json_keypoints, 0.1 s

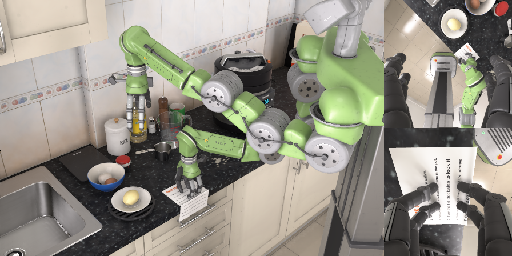R 479 -191 925, 0 0 -100, -71 70 0, 28, tips 18 -22 146, 18 22 147, -18 22 147, -18 -22 146. L 633 -66 1337, 0 0 -100, 0 -100 0, 126, tips 18 74 147, 18 -74 147, -18 -74 147, -18 74 147. Camera 389 1146 2022, 5 -86 -51, -100 -6 1
{"right": {"points": [479.2, -190.7, 1045.3, 496.7, -208.1, 925.4, 462.2, -174.2, 925.2], "thumb": [18.4, -22.2, 146.3], "index": [18.4, 22.2, 146.7], "middle": [-18.4, 22.0, 146.7], "ring": [-18.4, -21.7, 146.5]}, "left": {"points": [633.1, -66.3, 1457.1, 632.8, -139.2, 1337.0, 632.8, 6.9, 1337.2], "thumb": [18.4, 74.0, 146.6], "index": [18.4, -74.1, 146.5], "middle": [-18.4, -74.1, 146.5], "ring": [-18.4, 74.1, 146.5]}}

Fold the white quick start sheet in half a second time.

{"right": {"points": [468.9, -180.5, 1044.5, 486.3, -197.8, 924.6, 452.1, -164.2, 924.4], "index": [18.4, 22.2, 146.8], "middle": [-18.4, 22.1, 146.8], "ring": [-18.4, -22.0, 146.6]}, "left": {"points": [633.6, -66.4, 1456.9, 633.2, -139.2, 1336.8, 633.1, 6.9, 1337.1]}}
